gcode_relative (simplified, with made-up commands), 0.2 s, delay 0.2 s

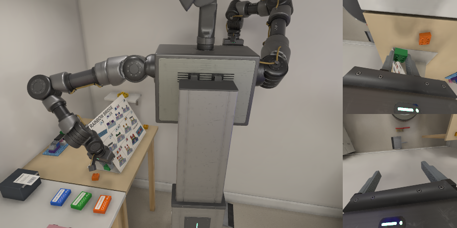R 562 -205 492, 0 0 -100, 0 100 0, 110. L 61 423 88, 38 -12 -92, 31 95 0, 31. Base. Camera -845 89 833, 89 3 -45, 4 -100 1

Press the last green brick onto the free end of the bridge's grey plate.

T2 G91 G1 X17.3 Y45.3 Z6.2 A0.1 B0.3 C1.1 S0.0
